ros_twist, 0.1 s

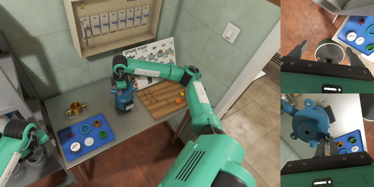R 599 -323 203, 1 0 -100, -82 57 0, 14. L 608 156 205, 0 0 -100, 0 -100 0, 110. Base. Camera 155 158 996, 34 -54 -77, -78 -62 9

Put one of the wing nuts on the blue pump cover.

right_twist: {linear: {x: 0.000, y: 0.000, z: 0.000}, angular: {x: 0.01, y: 0.00, z: -0.87}}
right_gripper: {position: 0.000}
left_twist: {linear: {x: 0.000, y: 0.000, z: 0.000}, angular: {x: 0.00, y: 0.00, z: 0.00}}
left_gripper: {position: 0.110}
cmd_vel: {linear: {x: 0.000, y: 0.000}, angular: {z: 0.00}}
